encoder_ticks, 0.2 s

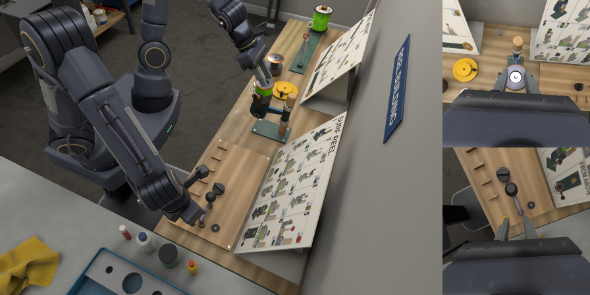R joints -33 30 -55 110 32 50 71, 433 -226 109, 9 31 -95, 94 -33 -2, 30. L joints 39 1 42 120 138 -28 28, 464 246 222, 58 -1 -81, -2 -100 0, 35. Torso joints 492. Base. Camera 624 -494 802, -24 57 -79, 91 41 2
1668,2395,1420,3299,2415,2617,2857,30,2490,2063,2531,3416,3621,1724,2363,35,492,0,0,2048

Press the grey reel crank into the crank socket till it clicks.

1632,2453,1418,3278,2365,2603,2866,30,2490,2063,2531,3416,3622,1724,2362,35,492,0,0,2048
